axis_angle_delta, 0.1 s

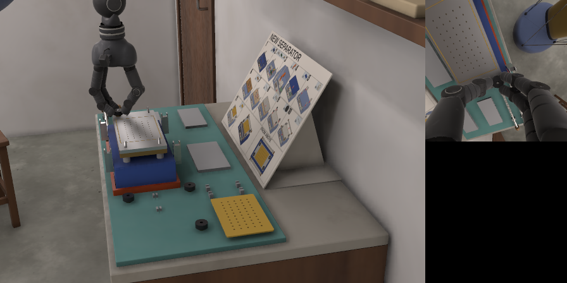R 579 117 135, 0 0 -100, -92 39 0, 13, tips 0 -18 176, 15 17 177, -15 17 178. Base. Camera 577 -1286 650, 15 90 -41, 98 -18 -2

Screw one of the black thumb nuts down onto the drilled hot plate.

position: -0.1 0.0 0.0; rotation: -0.02 0.00 -1.00 25.0; gripper: 0.0; thumb: 0.0 0.8 -0.3; index: 0.0 -0.5 -0.2; middle: 0.0 -0.7 -0.3
